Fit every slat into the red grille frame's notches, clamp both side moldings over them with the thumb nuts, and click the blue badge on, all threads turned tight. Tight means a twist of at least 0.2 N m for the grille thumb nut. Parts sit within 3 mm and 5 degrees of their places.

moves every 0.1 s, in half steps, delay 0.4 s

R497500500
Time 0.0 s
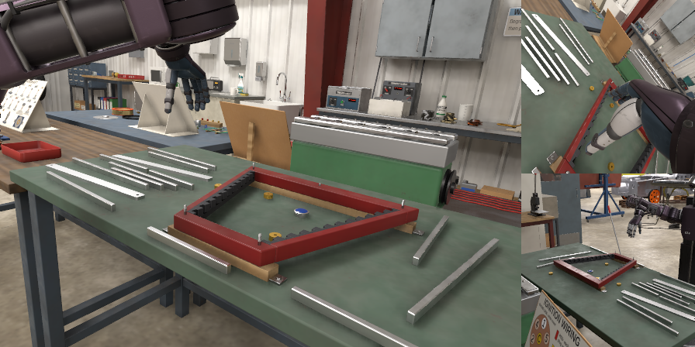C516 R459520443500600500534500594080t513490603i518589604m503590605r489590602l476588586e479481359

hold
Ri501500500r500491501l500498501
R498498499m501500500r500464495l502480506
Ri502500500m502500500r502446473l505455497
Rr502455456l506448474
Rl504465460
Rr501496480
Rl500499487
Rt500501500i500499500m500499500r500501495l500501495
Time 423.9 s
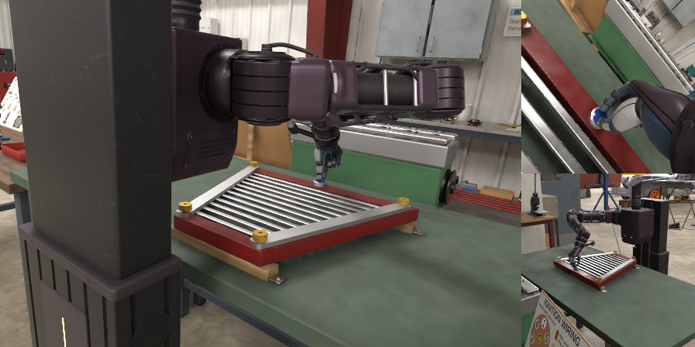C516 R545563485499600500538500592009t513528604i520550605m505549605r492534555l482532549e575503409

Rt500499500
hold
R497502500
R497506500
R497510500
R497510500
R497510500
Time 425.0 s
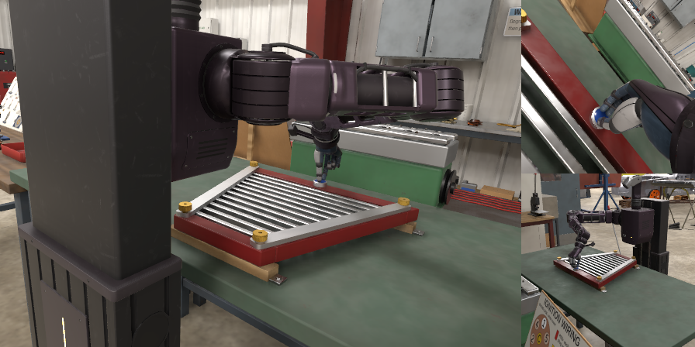C516 R545564485499600500538500592009t513528604i520550605m505550605r492534556l482533550e575503409

R499528502
R500502503
hold
hold
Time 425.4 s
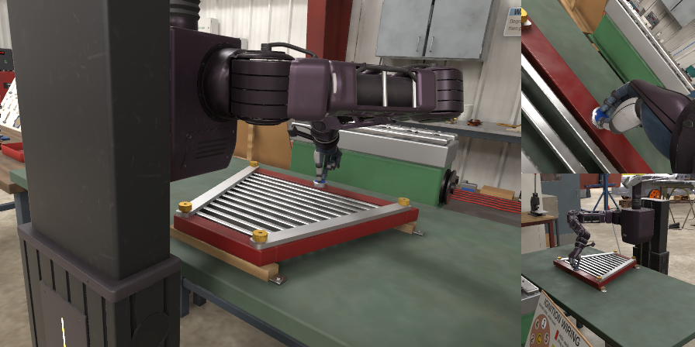C516 R545565485500600501538499592008t512529604i520550605m505550605r492534556l482533550e575504409

hold
Rt501500500m500501500
hold
R498500499t501492500i500508500m500508500
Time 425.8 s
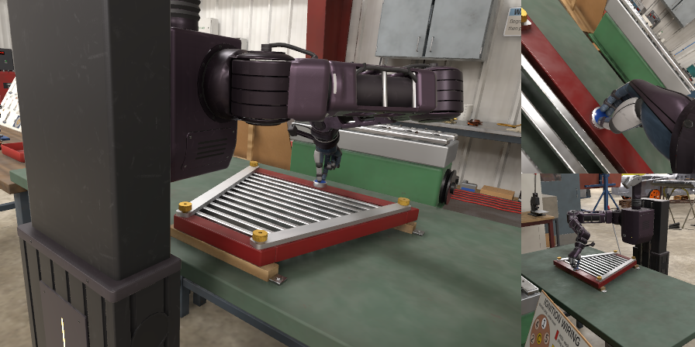C516 R545565485499600500538500592008t512529604i520550605m505549605r492534556l482533550e575504409

R497490498t501478500i500520501m500522500
R496478499t501471499i500521501m500522500
R497466500t500481499i500515500m500515500
R495458497500500497500t499494499
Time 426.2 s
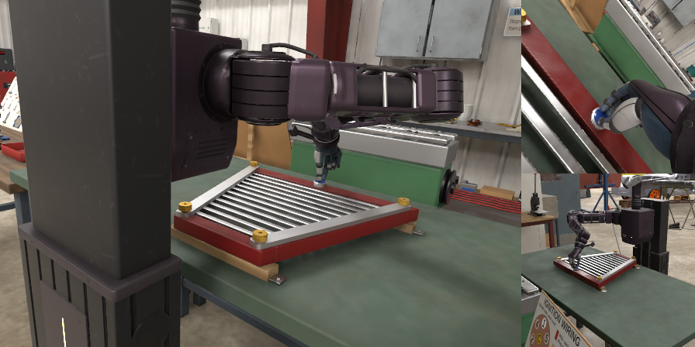C516 R545565485499600500538500592008t512529604i520550605m505550605r492534556l482533550e575504409

R483442486t499502500m500501500
R471424472e499452487
R460414460e495428482
R453414455e489408480
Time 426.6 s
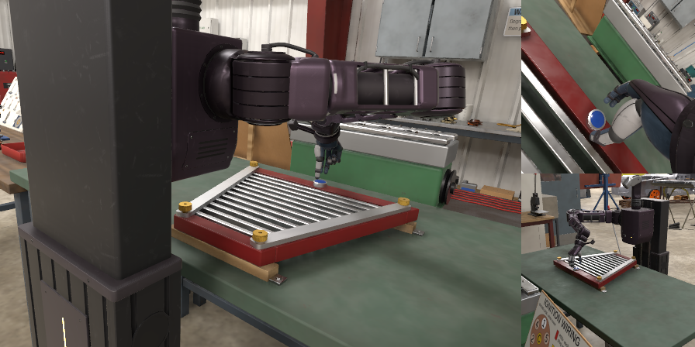C516 R545560485500600500538500592055t513504604i520571606m505572605r492534556l482533550e575502409

R453420455e481404482
R457428460e475406480
R466446469
R476464478
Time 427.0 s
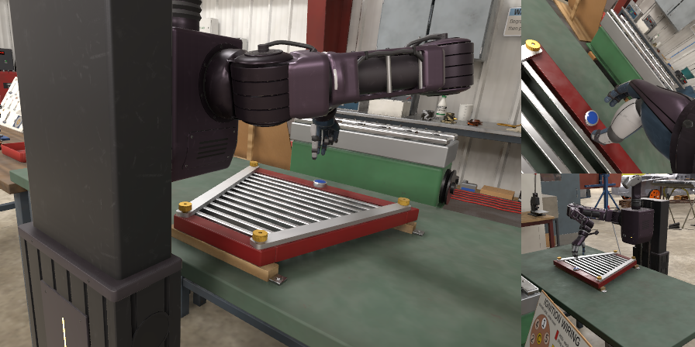C516 R539545479501600501538499592053t513506604i520572605m505572605r492534556l482533550e574492406

R488482489
R497494498
hold
hold
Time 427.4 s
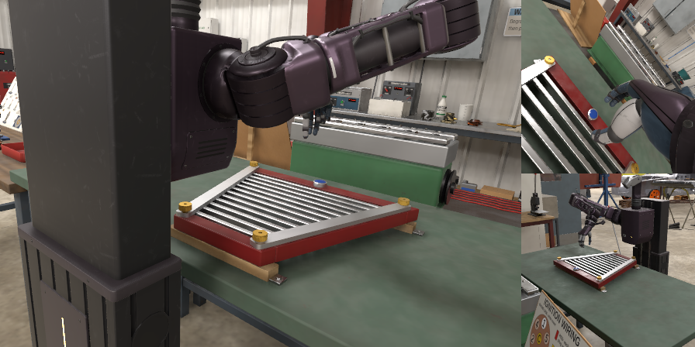C516 R531532471501600500538499593053t513507604i520572605m505572605r492534556l482533550e570475403

R500500500t500502500i500499500m500499500
R511506495500494500500t500506500i500495500m500495500
R525512488500488500500
R548522480500480500500t500506500i500495500m500495500
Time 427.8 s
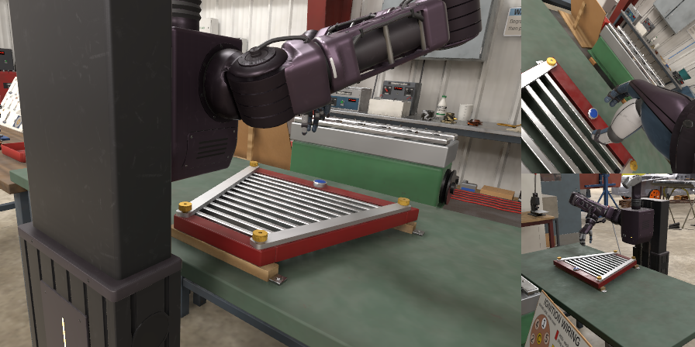C516 R531530470500600500538500592053t513507604i520572605m505572605r492534556l482533550e570473402

R569530475500472500500t500501500i500499500m500499500
R582534470500468500500t500505500i500497500m500497499r500500499l500500499e521552403
R589538467500464500500t500502500m500497500l501500500e512552406
R592538466500462500500t500505500i500497500m500497500l500500499e506548411
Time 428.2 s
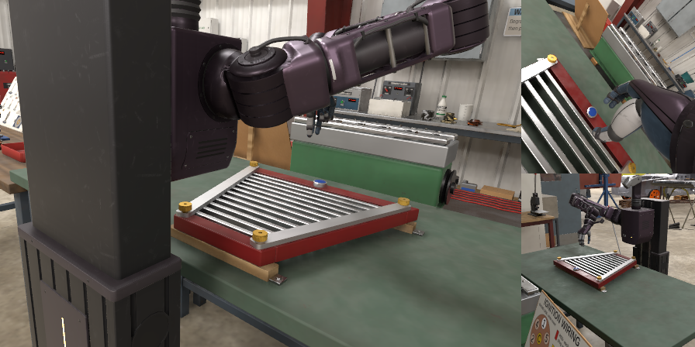C516 R535532469501600500533500595044t513511604i520568605m505568605r492534556l482533550e572475398

R592540466500462500500t500499500i500499500m500500501l500500501
R592540466500462500500t500499500m500499500
R592540466500462497500
R592540466500462497500m500499500
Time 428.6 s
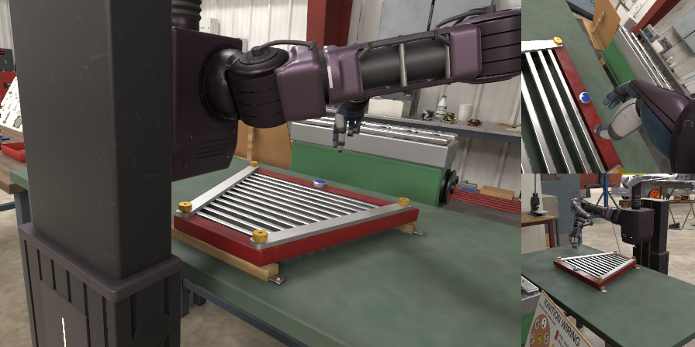C516 R552539463500600500510500600037t513515604i520565605m505565605r492534555l482533550e576486380

R589538467500464497500
R578536472501468498500
R561534479501474498500
R536532486498482499500
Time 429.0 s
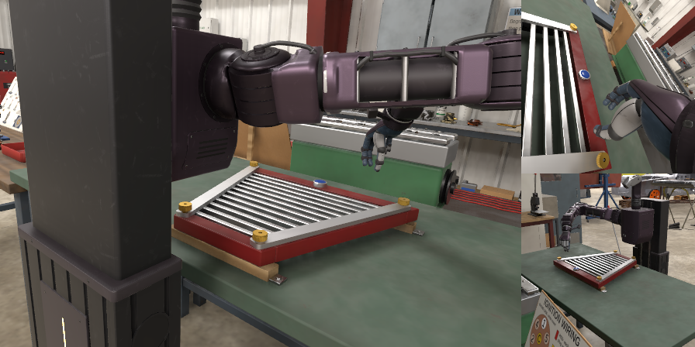C516 R572548456500600500483500599037t513514604i520564605m505564605r492534555l482533550e576495368

R517530493498490499500
R504518498
R500506500
hold
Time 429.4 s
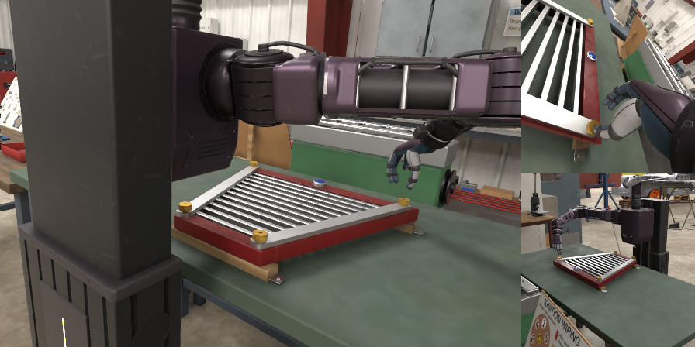C516 R587555450500600500463500593037t513514604i520564605m505564606r492534555l482533550e577500368

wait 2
R497510500
R497524500
R497530500e501504508
R497528500
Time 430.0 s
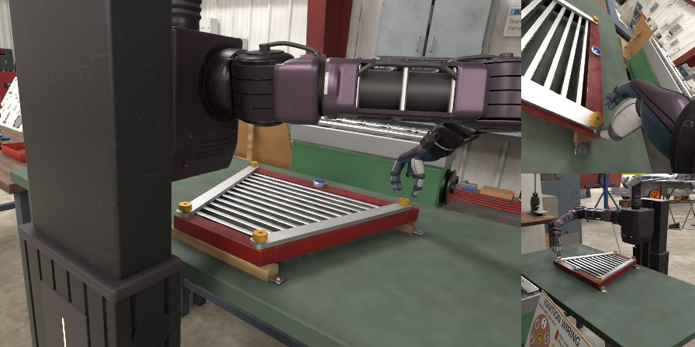C516 R589559450500600500461500592037t513514604i520564605m505564606r492534555l482533550e577501369

R497516500
hold
hold
hold
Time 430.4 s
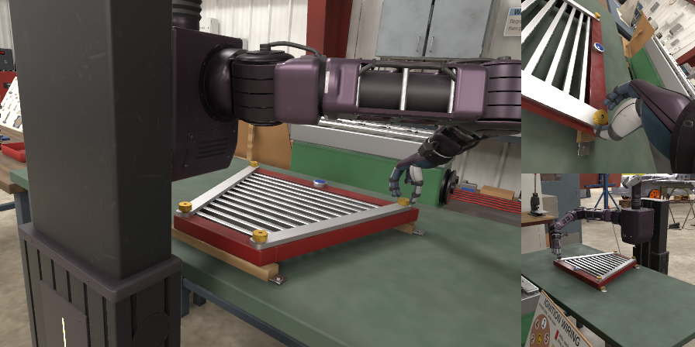C516 R589563450500600500461500592037t513514604i520564605m505564606r492534555l482533550e577502370

Rt500505500i500495500m500494500
hold
Ri500495500m500494500
Rt500504500i500495500m500494500
Rt500503500i500495500m500494500
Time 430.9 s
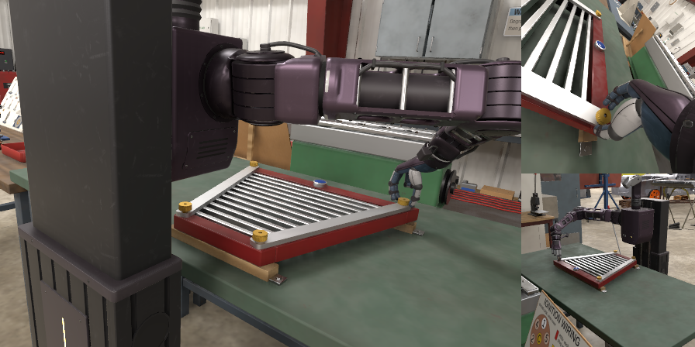C516 R588565450500600500461500592037t513514604i520564605m505564606r492534555l482533550e577502370

Rt500503500i500495500m500494500
Rt500499500i500495500m500494499
Ri500495500m500499499
Rt500501500i500499500m500497499
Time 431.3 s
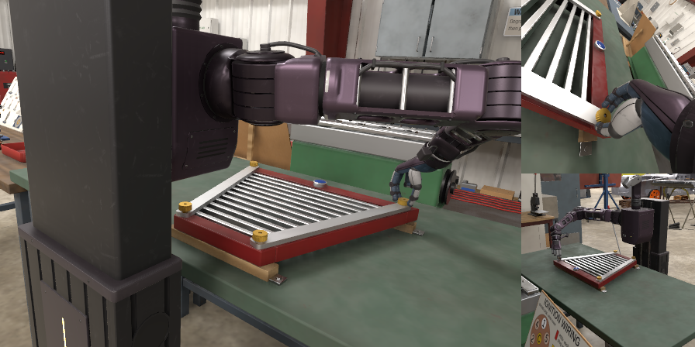C516 R588565450500600500461500592024t513520604i520557605m505556606r492534555l482533550e577502370

Rt501513497i499496498m500494497l500500499
Rt502522494i499491496m499488495r500500498l501500498
Ri499490496
Rr500500497l501500498
Ri498490497l501500498
Rt503520494m500489495r500500498
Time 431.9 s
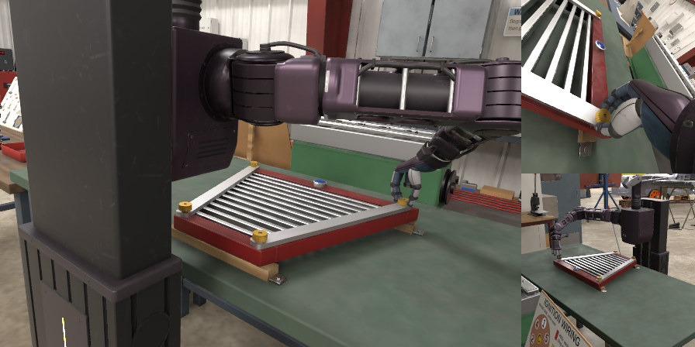C516 R588565450500600500461500592020t513520604i520553606m505553606r492534555l482533550e577502370

Rm500488495r500500498l500500498
Rt503521493i498489496r500500498l500500498
Rr500500498l500500498
Rt503522492r500500498l500500498
Rm499487494r499501498
Rt503523492i498488496l500501499
R497498498l500501499
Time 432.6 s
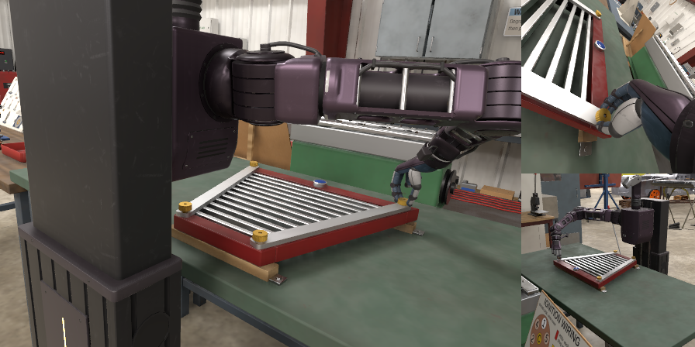C516 R588565450500600500461500592017t512522604i520552605m505552606r492534550l483533546e577502370

Rt504526491i498487495m500486493r500501499
Rt505526490i498486495m501485493l500501499
Rr500501499
R497498498r500501499
hold
R495498497500502500500
R495498497500514500500
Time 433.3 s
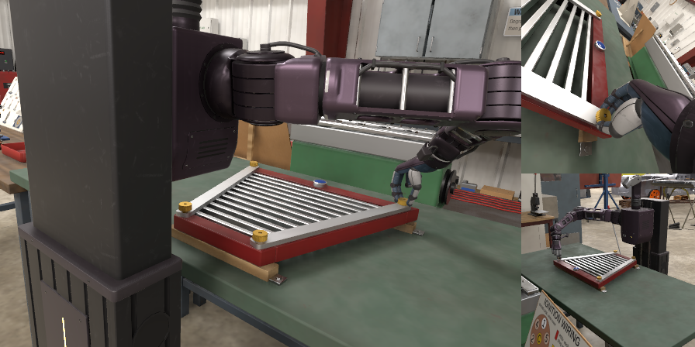C516 R588565450500600500461500592017t511522604i519552605m505552606r492535548l482534544e577503370

R495498497500526500500
R495498497500530500500
R494498498500530500500i498487495m497484491
R494498498500530500500
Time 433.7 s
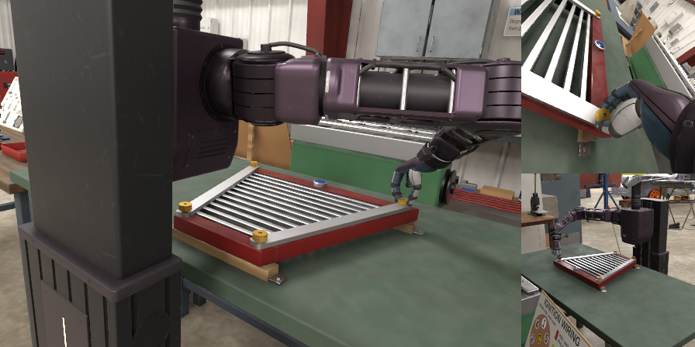C516 R589565450500600500462500593017t512522604i520552605m507552606r492536547l482535543e577502370

R495498497500528500500t509526490m496483491
R497498498498524499500
R498498499498522499500
R501498498500520500500
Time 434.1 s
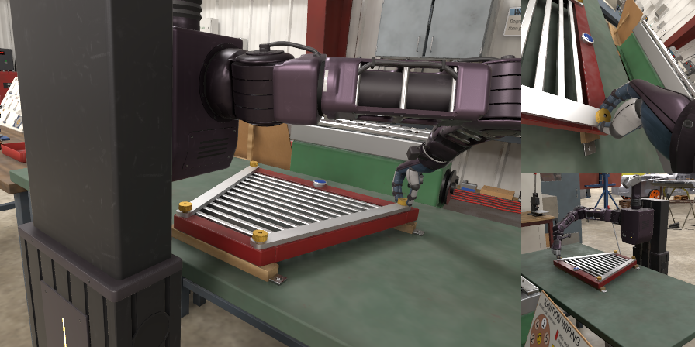C516 R588565450500600500482500598017t509522604i520551605m508553606r492536547l482535543e576502367

R498498499500520500500
R497498500500520500500
R497498500500520500500
R497498500500516500500
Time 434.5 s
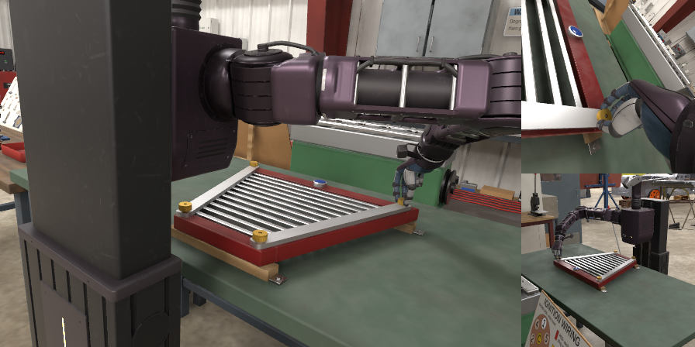C516 R588565449500600500498500600014t512524604i520551605m500551605r492536547l482535543e576501365

R498498499500512500500
R498498499500508500500
R498498499501506498500
R498498499501508498500
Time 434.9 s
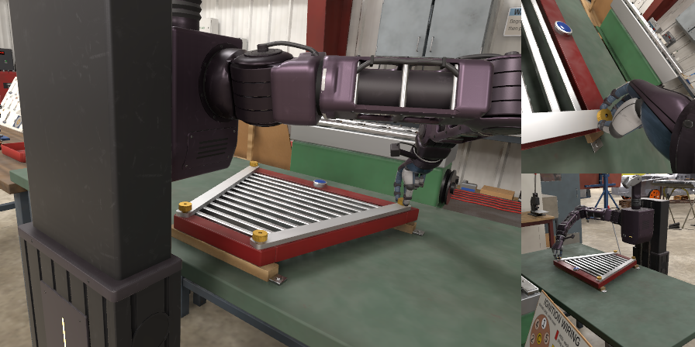C516 R588565449500600500511500599014t510524603i521551605m500551605r492536547l482535543e576501364

R500498500498508499500
R500498500498508499500i497487495m505484492
R500498500500508500500
R498498499500508500500
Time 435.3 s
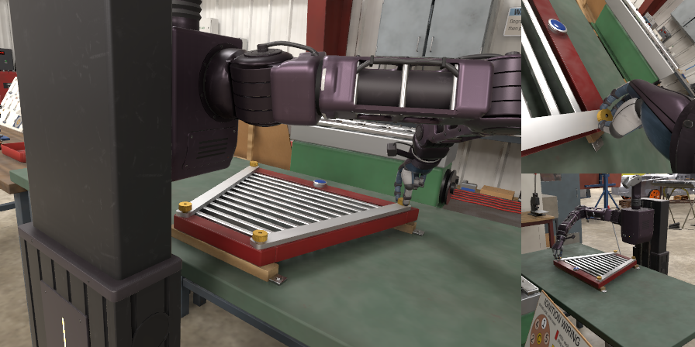C516 R588565449500600500516500599014t509524603i521550605m500551605r492536547l482535543e576501364

R493498500500508500500m498484492
R491498499500506500500i495484493
R491498499500508500500
R493498500499512502500
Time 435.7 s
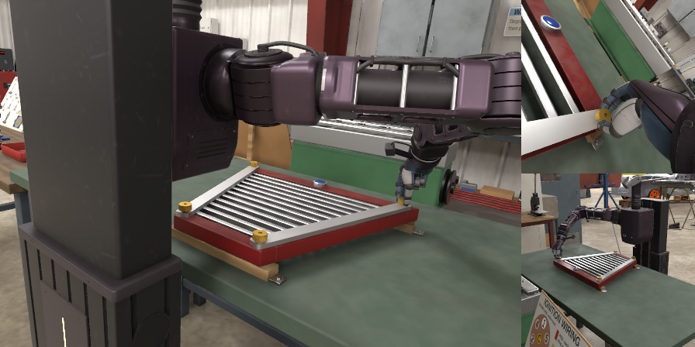C516 R589565450500600500521500598016t511523604i522552605m507553606r492536547l482535543e576501364

R494498498500516500500t509525490i498484494m500484492
R494498498500518500500
R494498498500520500500
R493498500500520500500
